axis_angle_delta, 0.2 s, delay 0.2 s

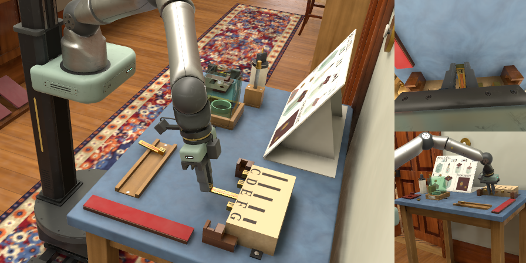R 614 -392 845, 26 0 -97, -1 100 0, 15. Camera 829 -1149 1493, -26 80 -54, 93 35 7

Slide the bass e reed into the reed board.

position: 4.9 0.0 0.0; rotation: -0.27 -0.93 0.26 0.1; gripper: 0.0
